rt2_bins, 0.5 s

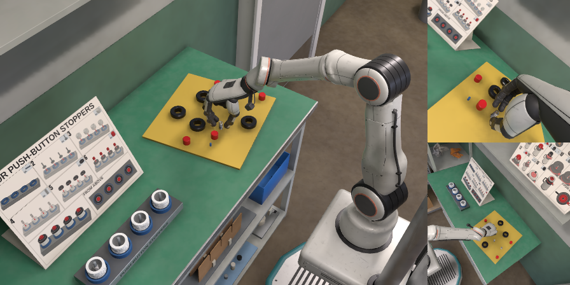R 640 -82 44, 4 1 -100, 98 20 4, 24, tips 21 44 177, 33 89 178, 9 89 178, -14 57 93, -30 56 84. Base. Camera 15 884 1201, 38 -56 -74, -83 -56 0

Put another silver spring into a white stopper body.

0 128 128 128 128 128 128 241 128 136 128 128 123 128 128 121 128 128 128 128 128 128 128 128 128 128
